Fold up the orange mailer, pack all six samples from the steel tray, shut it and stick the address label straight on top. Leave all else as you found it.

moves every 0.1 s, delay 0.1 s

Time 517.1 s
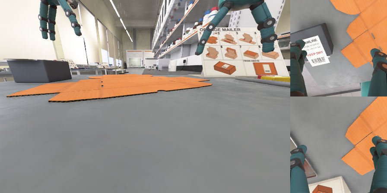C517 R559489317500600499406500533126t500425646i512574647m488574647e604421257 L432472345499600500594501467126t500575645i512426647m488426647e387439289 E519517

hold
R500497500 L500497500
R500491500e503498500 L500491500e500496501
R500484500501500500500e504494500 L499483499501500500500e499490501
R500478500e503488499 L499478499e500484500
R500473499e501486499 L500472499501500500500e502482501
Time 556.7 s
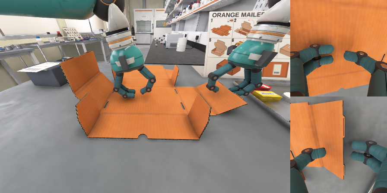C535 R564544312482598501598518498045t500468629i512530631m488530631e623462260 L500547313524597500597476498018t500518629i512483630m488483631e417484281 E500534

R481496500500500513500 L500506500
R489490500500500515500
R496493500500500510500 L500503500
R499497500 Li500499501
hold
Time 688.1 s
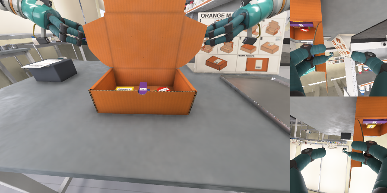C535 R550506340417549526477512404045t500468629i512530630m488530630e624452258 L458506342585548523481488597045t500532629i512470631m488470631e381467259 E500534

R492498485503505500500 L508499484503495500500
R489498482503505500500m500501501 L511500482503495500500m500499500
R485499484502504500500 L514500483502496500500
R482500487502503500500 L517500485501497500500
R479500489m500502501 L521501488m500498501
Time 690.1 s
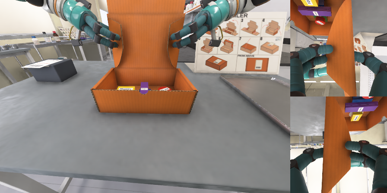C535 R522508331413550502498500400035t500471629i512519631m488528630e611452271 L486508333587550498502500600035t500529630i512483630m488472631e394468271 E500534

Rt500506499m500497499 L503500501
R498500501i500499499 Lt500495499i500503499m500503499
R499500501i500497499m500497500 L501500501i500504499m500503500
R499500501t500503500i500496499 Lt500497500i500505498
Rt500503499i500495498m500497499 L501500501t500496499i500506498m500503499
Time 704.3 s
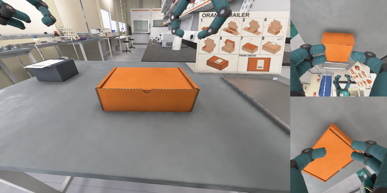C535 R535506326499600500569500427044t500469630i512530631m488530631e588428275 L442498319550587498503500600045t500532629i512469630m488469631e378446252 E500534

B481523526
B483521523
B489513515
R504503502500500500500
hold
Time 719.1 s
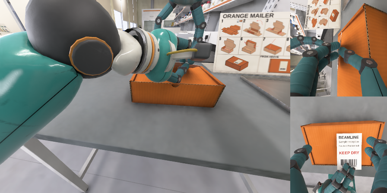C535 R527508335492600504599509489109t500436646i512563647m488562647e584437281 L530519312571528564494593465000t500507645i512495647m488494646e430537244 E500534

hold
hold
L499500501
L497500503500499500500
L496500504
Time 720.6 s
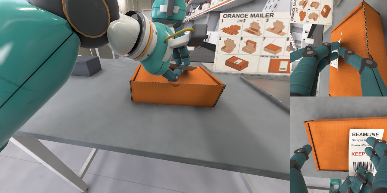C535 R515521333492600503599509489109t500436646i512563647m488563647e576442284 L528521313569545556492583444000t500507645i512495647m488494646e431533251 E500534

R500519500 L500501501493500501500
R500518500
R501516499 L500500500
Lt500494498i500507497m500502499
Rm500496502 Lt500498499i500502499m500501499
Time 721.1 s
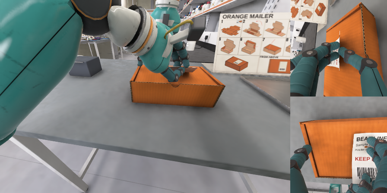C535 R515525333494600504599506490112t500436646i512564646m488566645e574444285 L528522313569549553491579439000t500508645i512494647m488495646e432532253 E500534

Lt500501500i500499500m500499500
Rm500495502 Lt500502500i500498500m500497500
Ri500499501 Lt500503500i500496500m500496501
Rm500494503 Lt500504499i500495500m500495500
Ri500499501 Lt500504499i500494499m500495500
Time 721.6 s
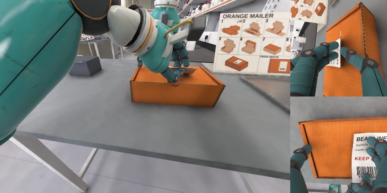C535 R515525333496600504599505490111t500436646i512563646m488565645e573444286 L528521313569549553491579439005t500513646i512490647m488491646e432532253 E500534

Rm500494503 Lt500504499m500496500
Ri500499501m500493503 Li500498500
hold
hold
Rm500492502 L500499496497500501500t500498500
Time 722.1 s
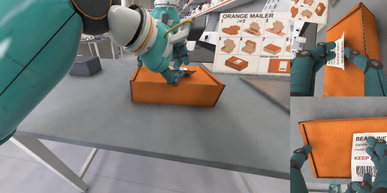C535 R515525333496600503599504490111t500436646i512563647m488565646e573444286 L528521314569549553491579439014t500517645i512487647m488487646e432532253 E500534

L499499492495500501500
L500498493496500500500
Ri500499500m500492503 L500497494t500498499
Rm500491503 L500497495
L500498495
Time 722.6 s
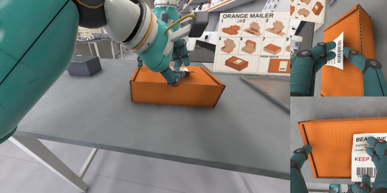C535 R515525333496600503599504489111t500436646i512564646m488565646e573444286 L528521312568552551491576435012t500516646i512487647m488487646e433532253 E500534

Rm500490503 L500498495
L500498495t500498499
Ri500498501 L500498495
Rm500489503 L500498495
hold
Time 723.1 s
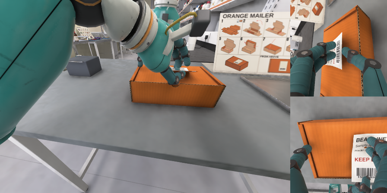C535 R515525333496600503599504489111t500436646i512564646m488565646e573444285 L528521311568552551491576435011t500514646i512487647m488487646e433532253 E500534

Lt500500499
Ri500498501m500488503
L500501501
R501511500 L500501500t500500501
R502503499500500507500 L499501492
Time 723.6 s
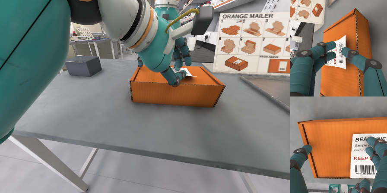C535 R515525333496600503599504489111t500436646i512563647m488564646e573444286 L528521309569552551491576435010t500514645i512487647m488487646e433533253 E500534

R501496498500501509500m500488503 L495500485500501500500t500505501i500495500m500495501
R490495498m500489502 L478495492500503501500t500514500i500487500m500486501
R480497500 L460489503500506501500t500521500i500479500m500479500
R483504501500500503500i500501499m500504499 L450487510499507500500t500519500i500480500m500480500
R493510500m500509498 L450488511499507500500
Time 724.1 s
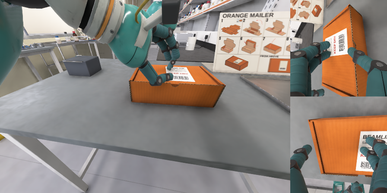C535 R510524332488599504599512488105t500436646i512562647m488554649e574444285 L513516307572552546486576436048t500533646i512468647m488469647e419529251 E500534

R500509500m500509498 L452489510499507500500
Rm500508498 L452489510499507500500
R503503500m500509499 L451488510499507500500
R503498497m500510499 L451487511500507500500
R501498486m500508499 L452487511500507500500
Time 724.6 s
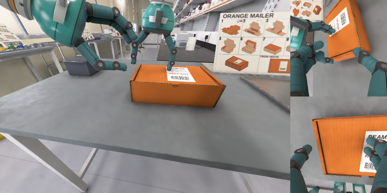C535 R509524331488599503599512488110t500436646i512562646m488564647e574444285 L485509313577552536478576438059t500538646i512462647m488463647e396519247 E500534

R498499475m500501500 L455488509500506500500
R496501468m500497500e509486494 L472493505499504500500
R496502470
R498507482500500500500 L500501500
R500511495
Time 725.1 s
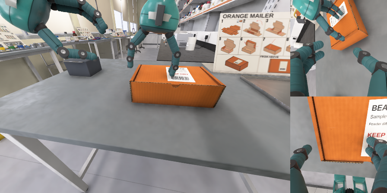C535 R508524318487599504598513488110t500436646i512563646m488563646e577439283 L473506315580552531474576440059t500539646i512462647m488462647e390514245 E500534

R500508500
R500507500m500499501
R501502500i500500501
R503497499
R513497498
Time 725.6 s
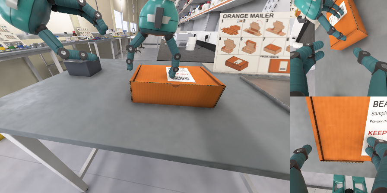C535 R508524318489599504599512488110t500436646i512563647m488563646e577439283 L473506315580552531474575439059t500539646i512462647m488462647e390514245 E500534

R521499498
R516506499
R505511500
R500510500
R500509500i500499500 L500502501500500500500
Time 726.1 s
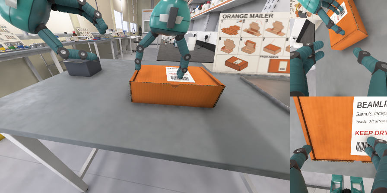C535 R514525317488599504599512488111t500436646i512564647m488563646e583439282 L473506315579552531474576440059t500539646i512462647m488462647e390514246 E500534

R501504500
R504498499 L501500501
R513498498
R521500498
R515506499
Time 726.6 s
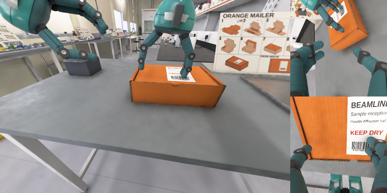C535 R519524316488599504599512488110t500436646i512563647m488563647e587438280 L473506315579552531474576440059t500539646i512462647m488462647e390514245 E500534

R505510500
R500511500m500501500
R501510500m500501500
R502504500m500501500
R503499502
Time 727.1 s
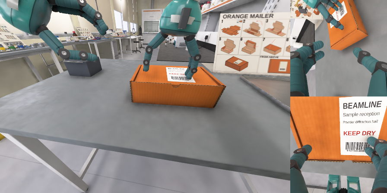C535 R520525317489599504599511488110t500436646i512563646m488562646e587439280 L473506315579552531474576440059t500539646i512462647m488462647e390514245 E500534

R503498513
R503498526
R503499531
R503500530e489507506
R502506519
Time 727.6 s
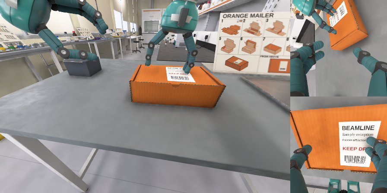C535 R522524329487599503598513488110t500436646i512563647m488563646e585442282 L473506315579552531474576440059t500539646i512462647m488462647e390514245 E500534

R500510506
R500511501m500499500
R501509500m500499501
R501504500m500498501
R501499500
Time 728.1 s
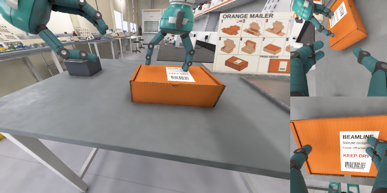C535 R522524331490599504599511488111t500436646i512564646m488564646e583442283 L473506315579552531474576440059t500539646i512462647m488462647e390514246 E500534

R501498500
hold
hold
hold
Rm500501500
hold
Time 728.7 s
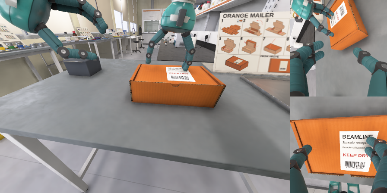C535 R522523331487599504598513488110t500436646i512563647m488563647e584442282 L473506315579552531474576440059t500539646i512462647m488462647e390514246 E500534

L500502500
R501501500
L500502500
R500501500
hold
hold
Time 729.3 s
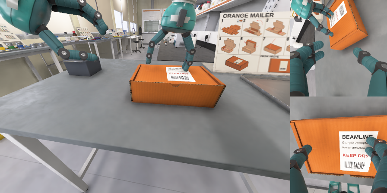C535 R522524331487599504598513488110t500436646i512563647m488563647e585442282 L473506315579552531474576440059t500539646i512462647m488462647e390514245 E500534

R510484501500500499500m500499500
R521467501500500498500
R526460501 L500499500
R525462501499500498500
R524461502
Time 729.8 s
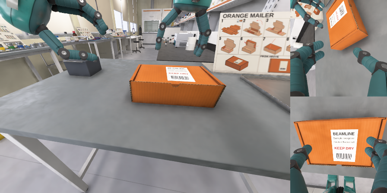C535 R532508331490599504599511488110t500436646i512563647m488563647e591435278 L473506315579552531474576440059t500539646i512462647m488463647e390514245 E500534

R523464502500500498500
R514478501
R504493500
hold
hold
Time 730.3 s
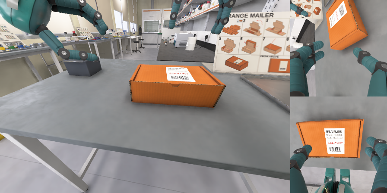C535 R538498332491600504599509488110t500436646i512563647m488563647e594431275 L473506315579552531474576440059t500539646i512462647m488462647e390514245 E500534

hold
hold
hold
hold
hold
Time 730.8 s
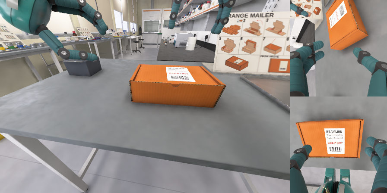C535 R538498332492600504599509488110t500436646i512563647m488563647e594431275 L473506315579552531474576440059t500539646i512462647m488463647e390514245 E500534

hold
hold
hold
hold
hold
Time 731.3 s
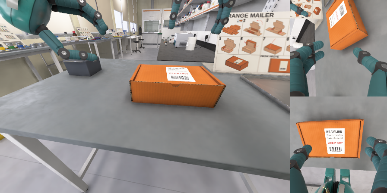C535 R538498332492600504599509488110t500436646i512563647m488563647e594431275 L473506315579552531474576440059t500539646i512462647m488462647e390514245 E500534

done
